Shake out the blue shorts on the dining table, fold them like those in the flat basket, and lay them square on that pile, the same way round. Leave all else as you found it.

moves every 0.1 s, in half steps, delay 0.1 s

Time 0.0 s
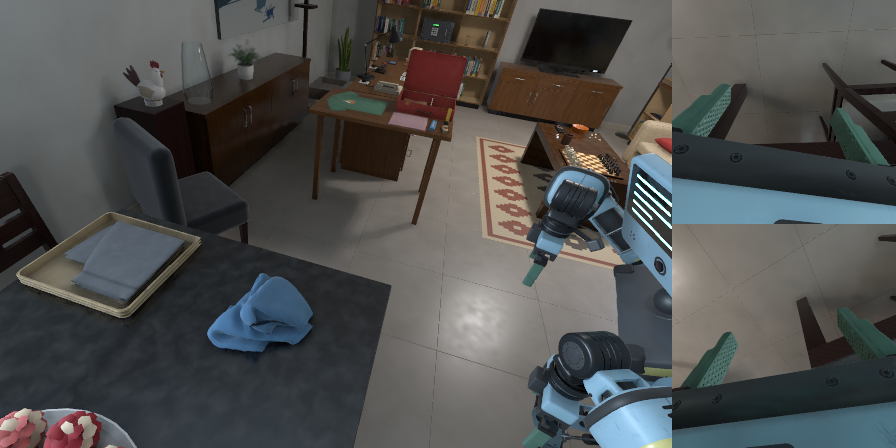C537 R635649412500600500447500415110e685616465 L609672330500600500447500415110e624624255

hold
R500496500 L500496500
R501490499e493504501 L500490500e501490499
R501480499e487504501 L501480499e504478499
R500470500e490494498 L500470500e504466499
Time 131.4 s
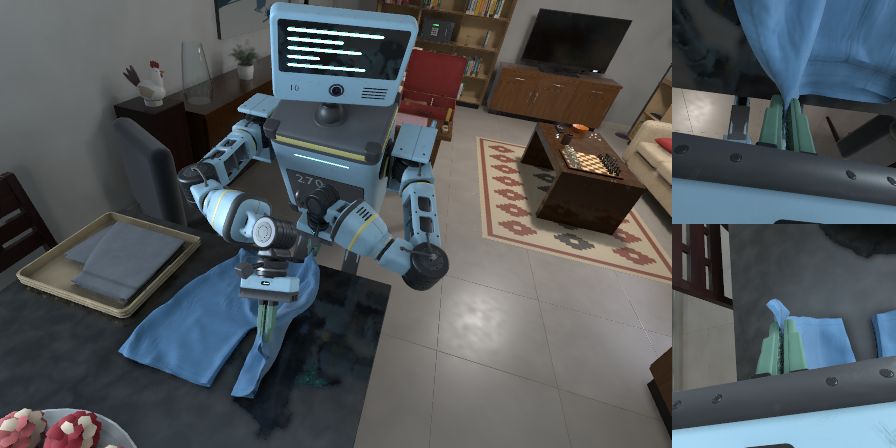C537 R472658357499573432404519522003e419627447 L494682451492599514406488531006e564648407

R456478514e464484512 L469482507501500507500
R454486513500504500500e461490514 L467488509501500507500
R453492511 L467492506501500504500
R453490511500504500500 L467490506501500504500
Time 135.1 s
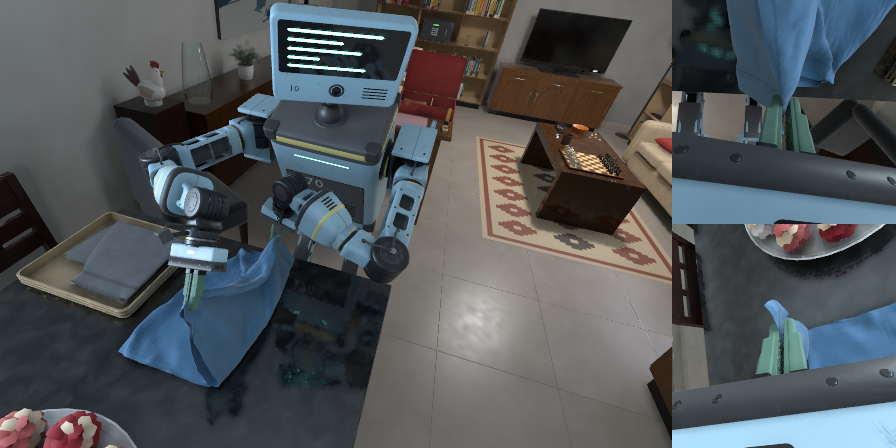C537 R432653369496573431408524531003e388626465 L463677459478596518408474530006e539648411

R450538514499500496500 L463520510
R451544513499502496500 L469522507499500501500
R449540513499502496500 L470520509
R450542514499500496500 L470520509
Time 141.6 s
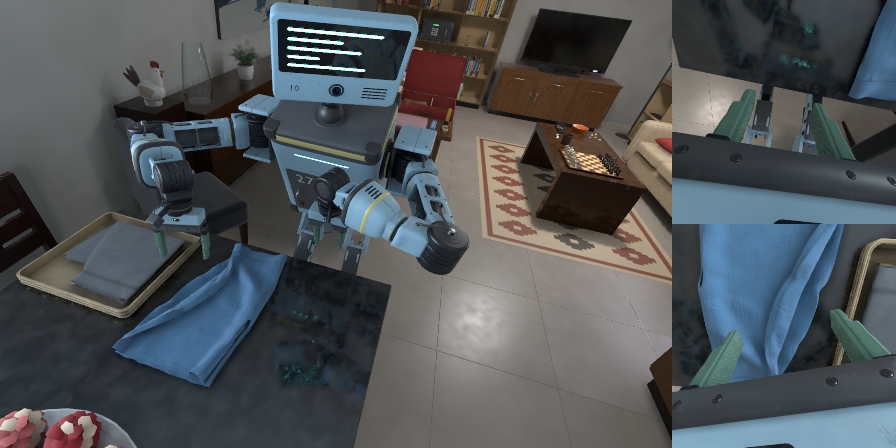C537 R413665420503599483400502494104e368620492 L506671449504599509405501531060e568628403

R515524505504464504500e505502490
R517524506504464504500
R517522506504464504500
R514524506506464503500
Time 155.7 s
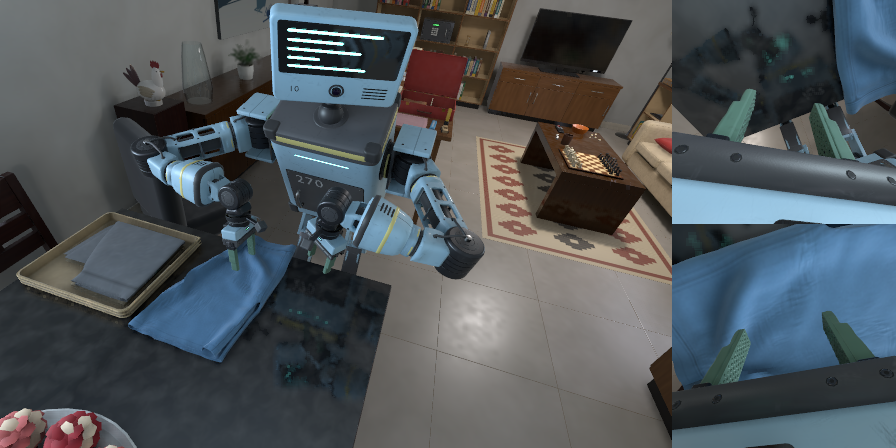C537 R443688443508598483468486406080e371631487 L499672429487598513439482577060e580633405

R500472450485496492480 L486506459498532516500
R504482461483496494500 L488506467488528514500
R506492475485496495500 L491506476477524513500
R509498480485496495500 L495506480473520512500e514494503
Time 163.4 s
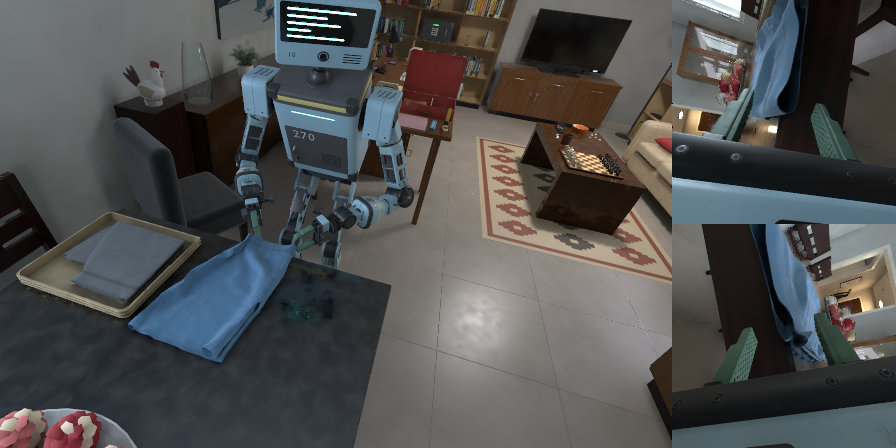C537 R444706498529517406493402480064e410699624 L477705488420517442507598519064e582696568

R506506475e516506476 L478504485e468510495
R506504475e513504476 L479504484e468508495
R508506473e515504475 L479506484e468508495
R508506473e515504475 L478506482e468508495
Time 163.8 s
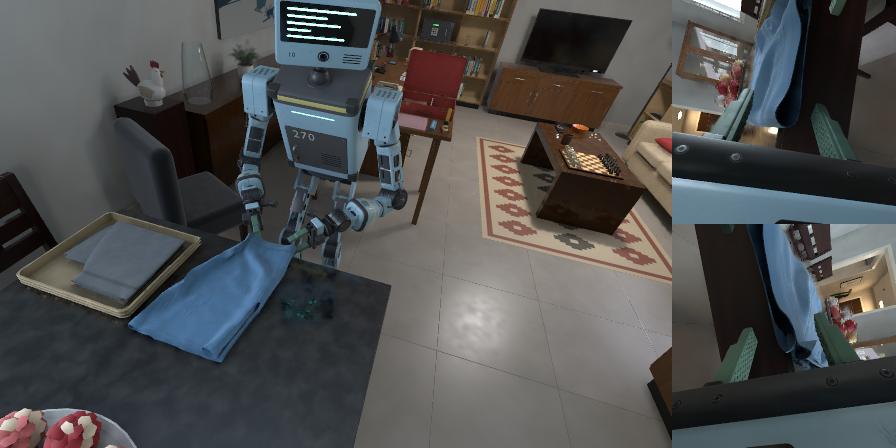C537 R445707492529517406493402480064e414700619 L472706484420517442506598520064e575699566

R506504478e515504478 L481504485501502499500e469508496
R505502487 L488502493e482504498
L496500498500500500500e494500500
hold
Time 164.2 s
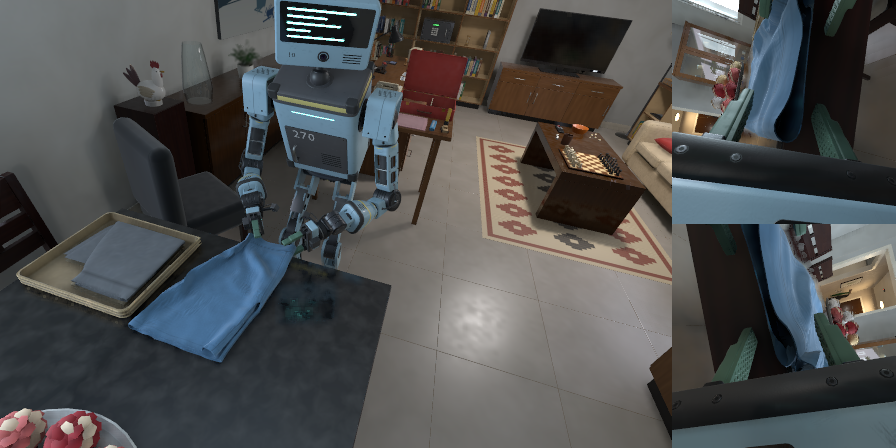C537 R446708487529517406493402480064e416701614 L468707481420518443507598521064e569700565

R500500500
hold
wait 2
R499500499 L501500499
hold
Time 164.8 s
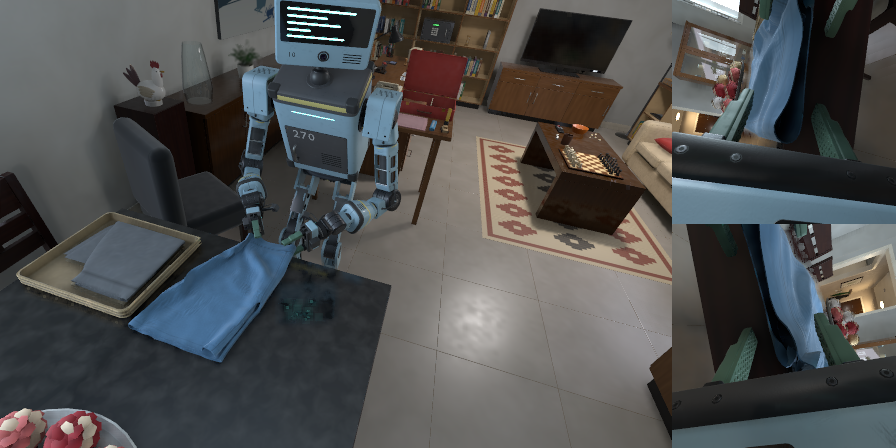C537 R447707487529517406493402480064e416701614 L468707481420517442507598520064e569700566

hold
R500500500500500500488 L500500500500500500488
hold
hold
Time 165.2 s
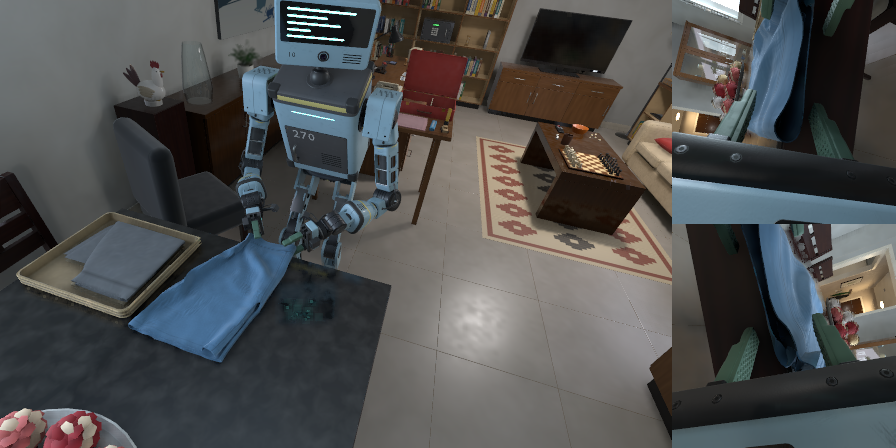C537 R446708487529517406493402480053e416701614 L468707481420517442507598520053e569700565

hold
R500500500500500500488 L500500500500500500488
hold
R500500500500500500488 L500500500500500500488
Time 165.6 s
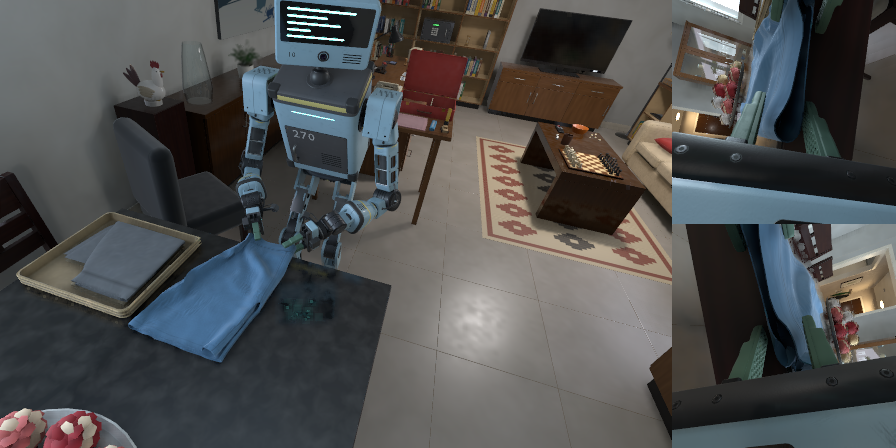C537 R446707487529517406493402480040e416701614 L468707481420517442507598520040e569700565

hold
hold
hold
R500500500500500500488 L500500500500500500488
hold
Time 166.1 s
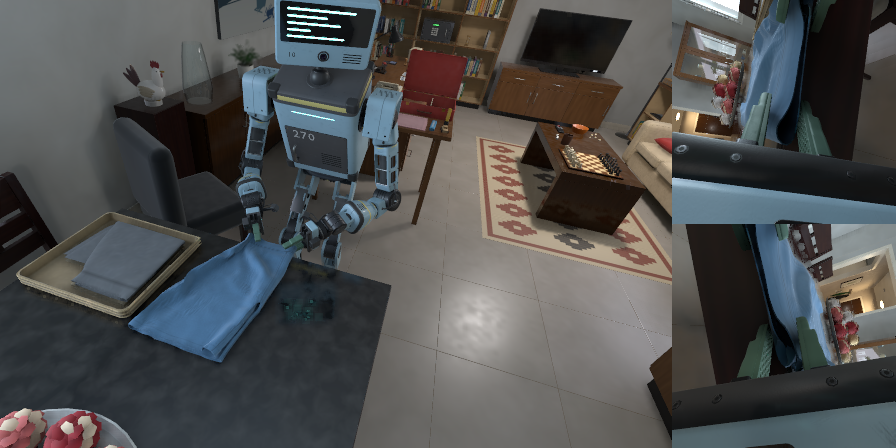C537 R446707487529517406493402480028e416701614 L468707481420517442507598520028e569700565

hold
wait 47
R500500500500500500484 L500500500500500500492
L500500500500500500492
L500500500500500500492
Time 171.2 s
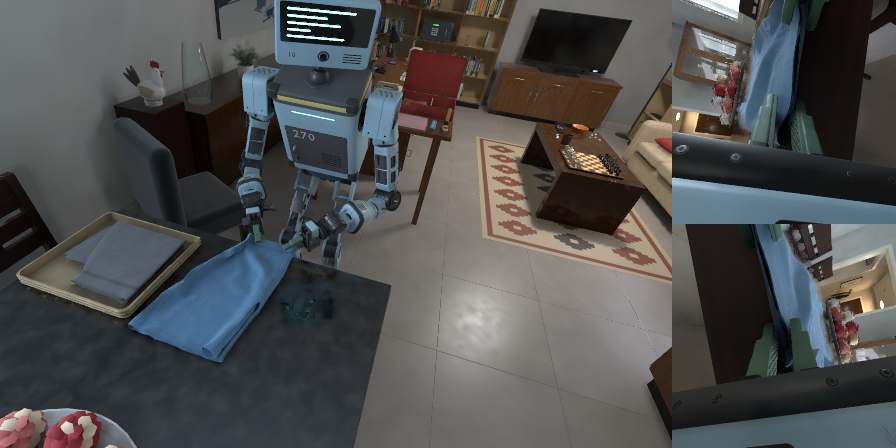C537 R446707487529517406493402480010e416701614 L468707481420517442507598520015e569700565

hold
hold
L500502500500500500495
hold
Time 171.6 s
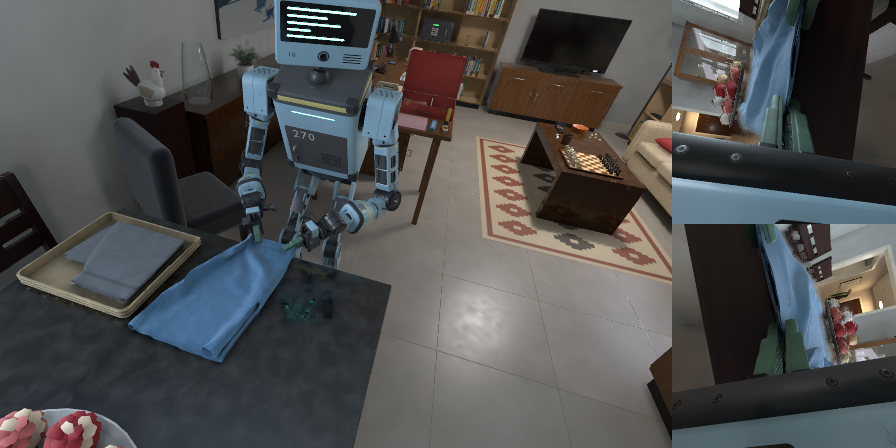C537 R446707487529516406493402481006e416701614 L468707481420517442506598520005e569700565

hold
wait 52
R501500501503500500500 L500500500
R501492504507500499500e517504503 L500490503506500497500
R503482506511500498500e531506504 L503480506511500495500
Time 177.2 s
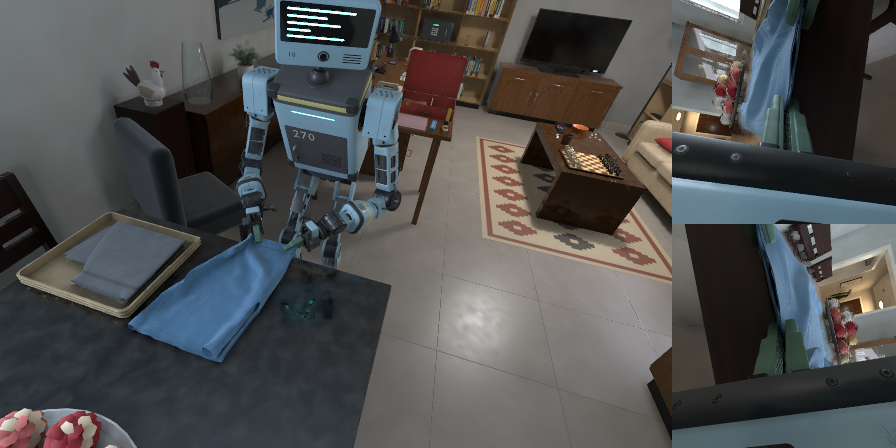C537 R446707487529517406493402480006e416701614 L468707481420517442506598520004e569700565

R503474506513500496500e531504498 L503474506513500496500
R503470506514500495500e524502494 L501472507513500496500
R501468504519500494500e522502485 L500468506517500495500
R500462503523500492500e521502475 L500462503523498492500
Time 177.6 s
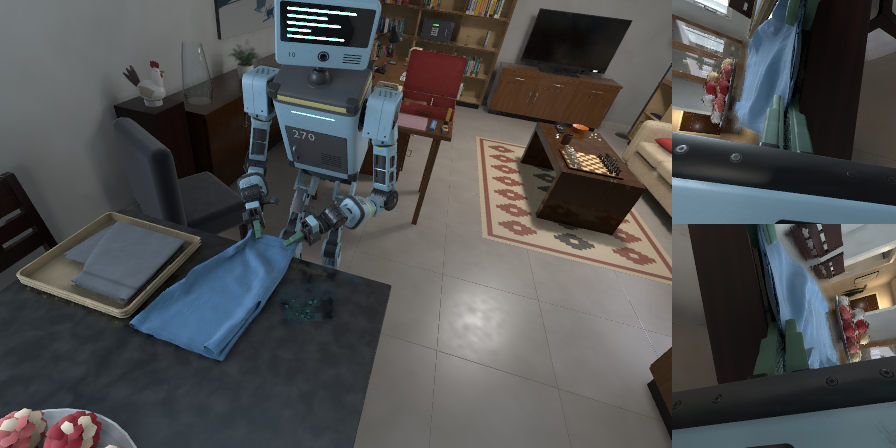C537 R447702488529525408491405471006e422702614 L469702482421525445510595529004e566701568

R503458503524498491500e517500465 L500460503526500492500
R503458503524500491500e510498461 L501460504526500492500
R503460503526500492500e493494454 L501460504523500492500
R501460504526500492500 L501458504523500492500
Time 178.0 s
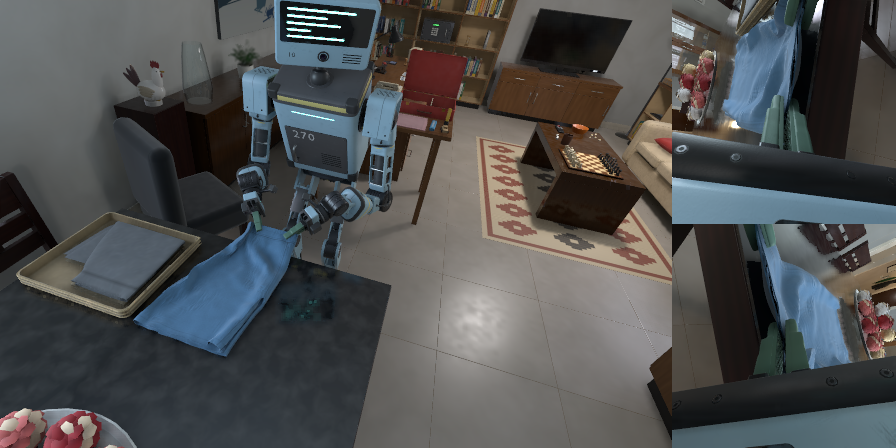C537 R447694489532539414485412455006e426702607 L469694483423539450515588546003e559701564

R501460507524500491500 L500460506523500492500
R503462506523500492500 L501462507523500492500
R503462506521498494500 L503462506523500492500
R503462506523498492500 L501462504523500492500e466486455
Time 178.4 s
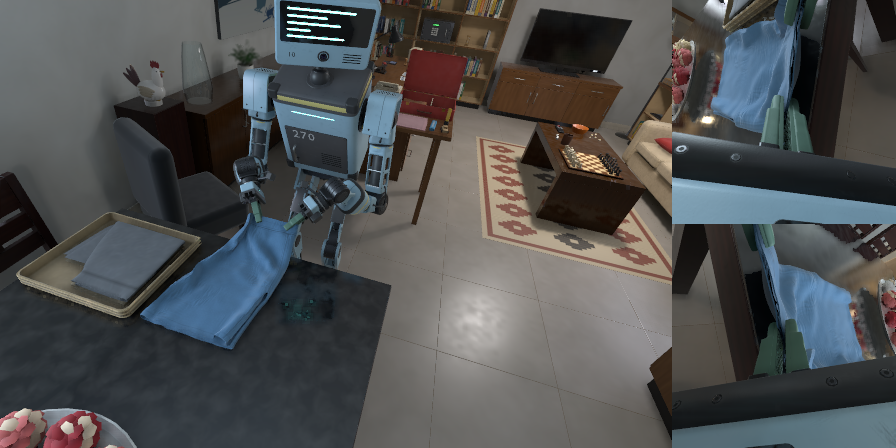C537 R448685490534552422480423440006e425700596 L469685484426552458520578560003e554699555

R503460506523500492500 L500462506521500494500e463484455
R505460506521500494500e486478442 L501460507521500494500
R504460507521500494500e469474444 L503460506523500492500e483474441
R501460507523500492500e462468445 L501460507523502492500e497466432
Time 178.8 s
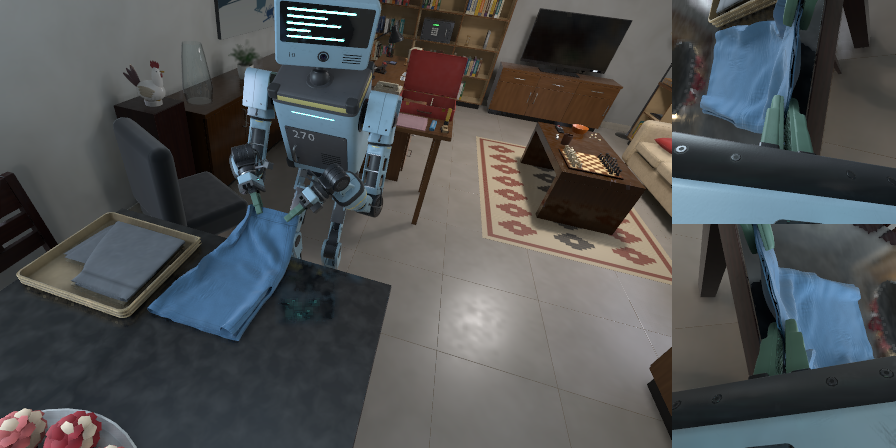C537 R448677491537563431477435428006e423696584 L470677486429562467523565572003e547696545

R503462506523498492500e462466445 L503462506521502494500e501464434
R503460506523498492500e465462445 L501460507521500494500e501462436
R504456507524500491500e469458447 L503458509523500492500e498456436
R505452511524500491500e472454447 L502454511526500492500e493452438
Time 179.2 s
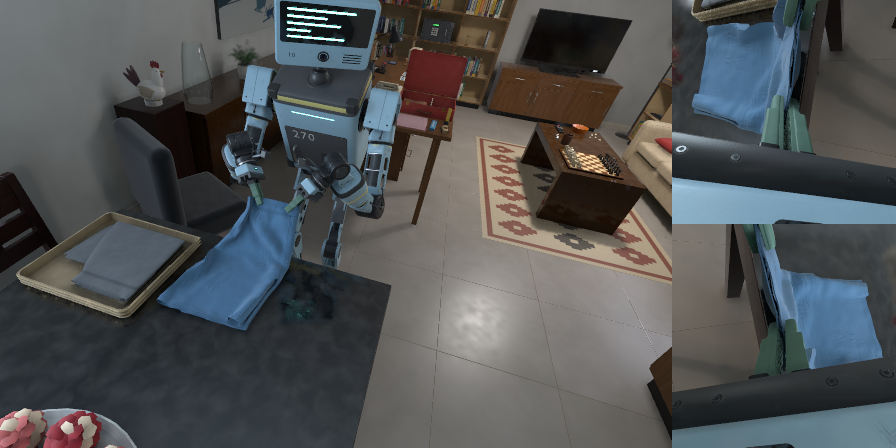C537 R449668493541571443473449418006e415688572 L470668487432570478527551582003e546688531

R504454513526500492500e475452450 L504452513526500492500e492450442
R504452513526500492500e476450451 L504452513526502492500e493448446
R507450513526500490500e477448455 L504450513526502492500e493446449
R505456511524500491500e479452463 L504456513526500492500e494450456
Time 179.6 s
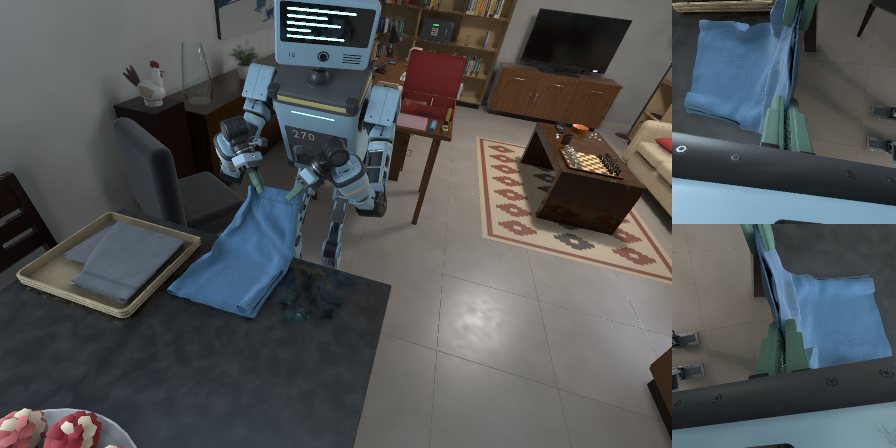C537 R449658495545578457470468410006e409678560 L471658490437577493530533590003e545677518

R503472509514498495500e487470477 L503472509
R500492503506498497500 L501492501504500499500
R500500500501500499500 L500500500
hold
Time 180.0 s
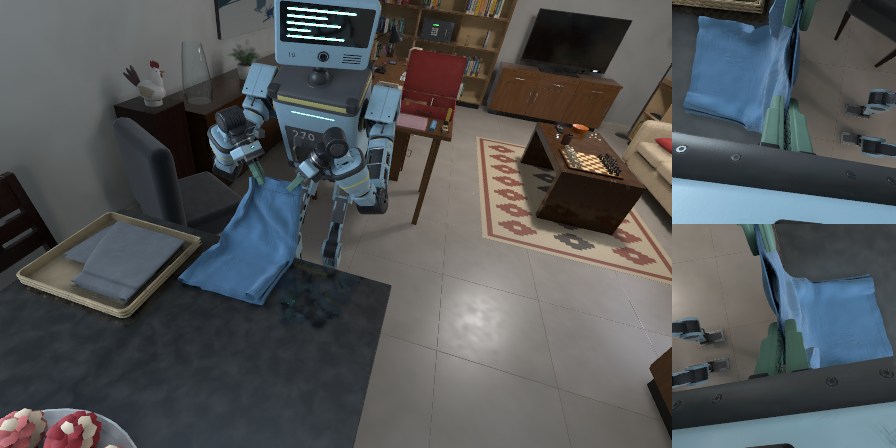C537 R450652497549581467470480407006e406671555 L472652491440580502531521593003e544671512

hold
hold
hold
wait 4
R498502483506500497500e486486494 L496502481506500497500e510484488
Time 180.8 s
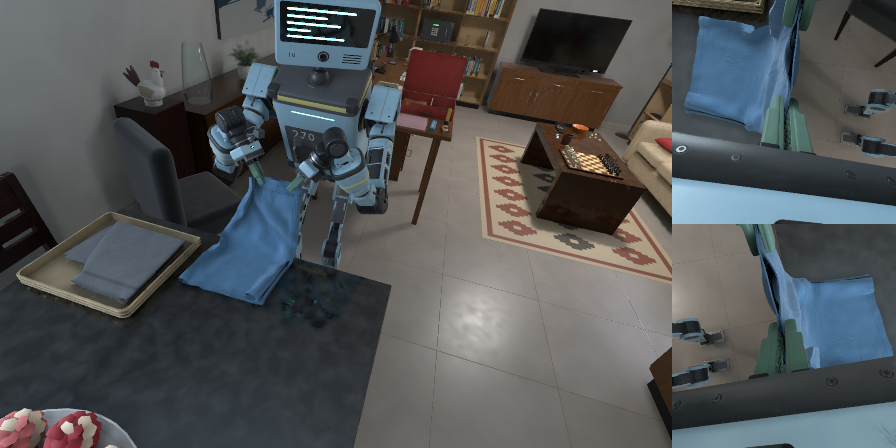C537 R450652497549581466469480407006e406671555 L472652491440580502531521593003e544670512

R494504464510500496500e475472488 L493504463511500498500e518470475
R490504454510500496500e472464485 L490504454511500498500e519464474
R490504454510500496500e475464485 L491506456511500498500e515464475
R491502459510500496500e476462484 L491502459511500498500e512462475
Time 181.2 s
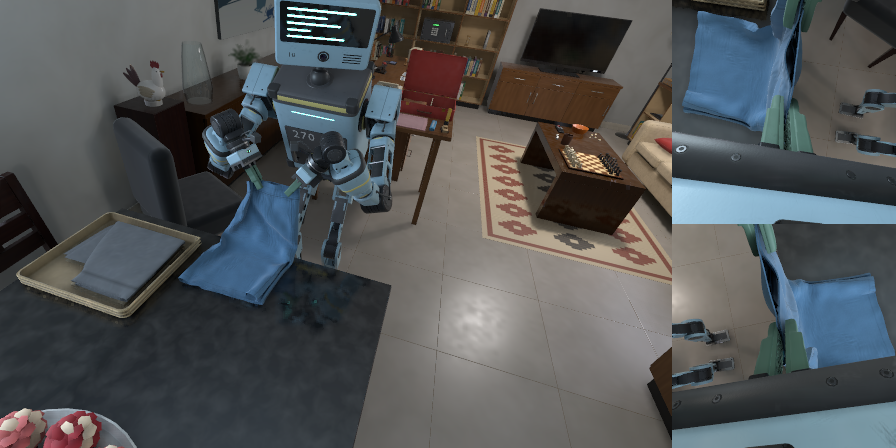C537 R449653490550581471469486406006e402666553 L470653485442581507531514594003e547665508

R491504459510500496500e479460484 L491504459510498496500e511460476
R490502457510500496500e485460484 L491504456510498496500e506460478
R490502457510500496500e489458483 L491504456511500498500e503458480
R491504456510500496500e491456481 L493504457511500498500e499458482
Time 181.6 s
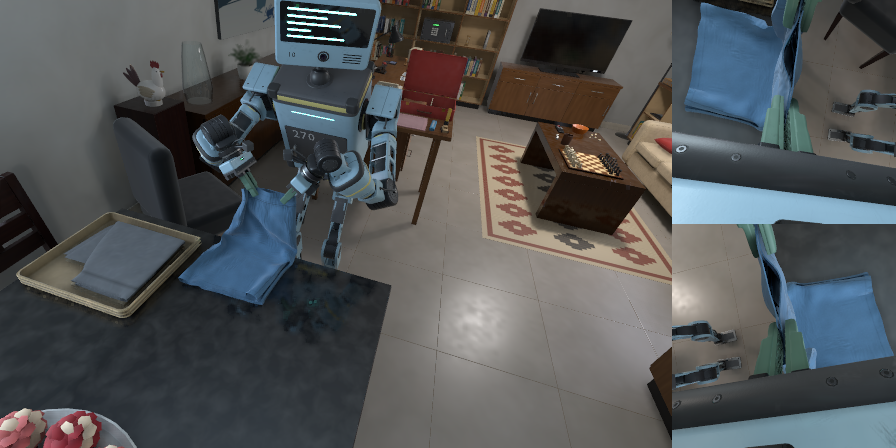C537 R447653481553582478469494405006e398657549 L468654475444582513531506595003e549656503

R491502456510500496500e496456481 L491502459509500497500e495458483
R491504459510500496500e508460479 L490504457510500496500e483462485
R493502460510500496500e519466479 L491504459510498496500
R495502474 L494502476
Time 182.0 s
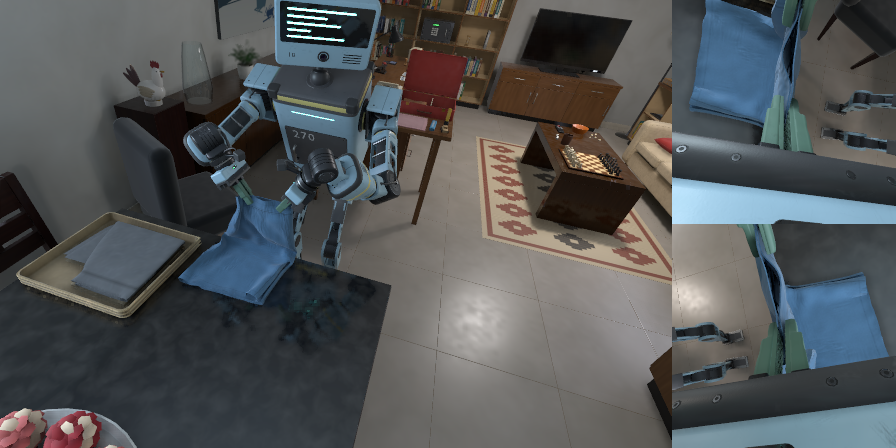C537 R445654471555582484469503405006e398647544 L467655466446582521531497595003e547647499

L499500493
L501500501500500500500
hold
hold
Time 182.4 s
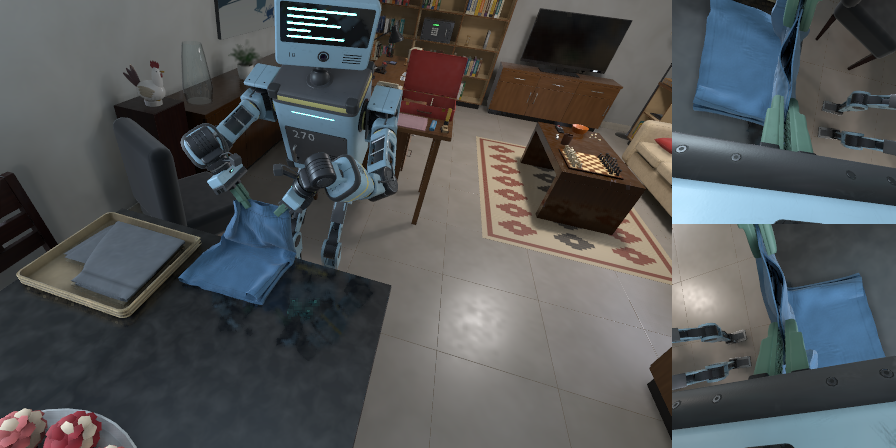C537 R444655468556582486469505405006e400645542 L466655462447582522531495595003e545645498

hold
hold
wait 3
R500500503 L500500503 B501500500
R501500504 B502501500
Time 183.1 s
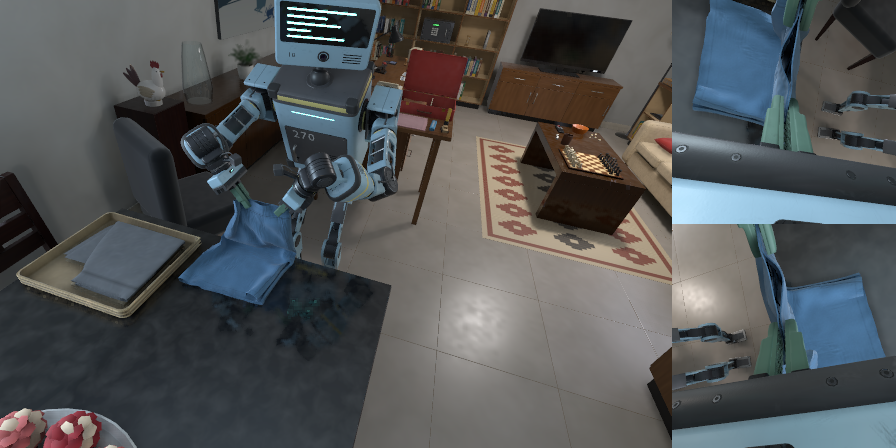C537 R444655468556582486469505405006e400645542 L466655462447582522531494595003e545645499

R500500506 L501500504 B503501500
R501500507 L501500507 B504500500
R501498510 L501500510 B505500500
R500498511 L501500513 B506501500
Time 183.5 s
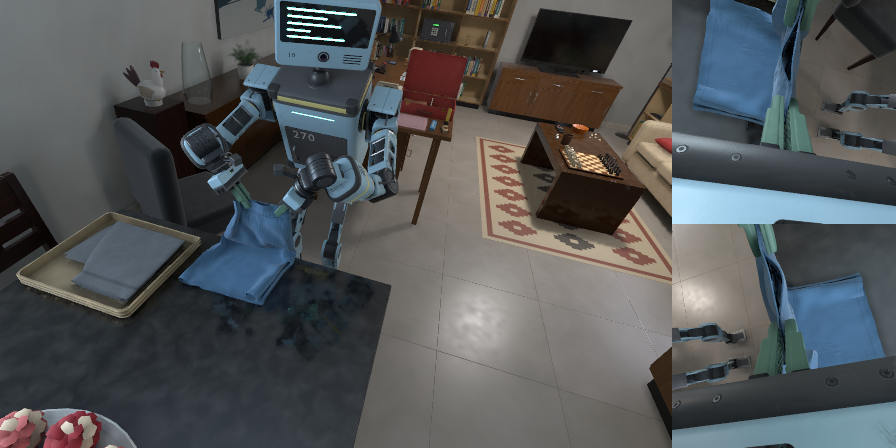C537 R444655468556582486469505405006e399646542 L466655462447582522531494595003e545645497

R502500511 L504500513 B507501500
R505500514 L504500513 B507501500
R504500519 L504500516 B508501500
R502500520 L502500520 B509501500
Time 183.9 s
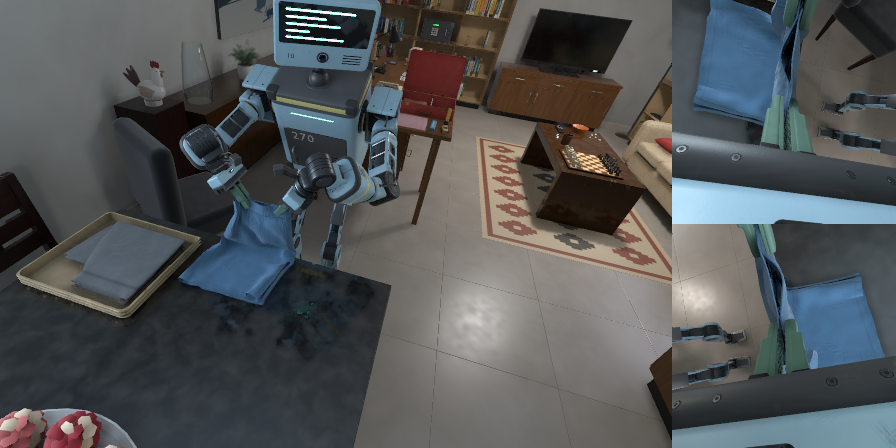C537 R444655468556582486469505405006e397648540 L466655462447582522531494595003e546647495

R502498520 L504500521 B510501500
R504498521 L504500521 B511501500
R505500523 L505500523 B512502500
R505500526 L503500524 B513502500
